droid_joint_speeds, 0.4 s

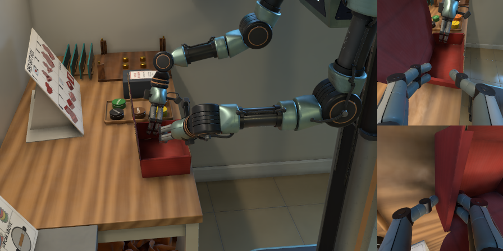R joints 17 4 59 27 -66 -106, 549 -189 33, 22 35 -91, -14 93 32, 9, tips 0 -12 143, 12 15 145, -12 15 146. L joints 0 -4 89 46 -72 0, 486 44 145, 29 -73 -62, -96 -23 -17, 34, tips 0 26 146, 12 -25 147, -12 -25 147. Torso joints 915. Base. Camera 554 1179 834, -8 -86 -50, -100 10 0

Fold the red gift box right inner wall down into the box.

[0.00, 0.00, 0.00, 0.00, 0.00, 0.00, 0.78, 0.000, -0.024, 0.006, 0.000, 0.021, 0.004, 0.000, 0.017, 0.003, 0.00, 0.00, 0.00, 0.00, 0.00, 0.00, 0.73, 0.000, 0.000, 0.000, 0.000, 0.000, 0.000, 0.000, 0.000, 0.000, 0.000, 0.000, 0.000, 0.000]
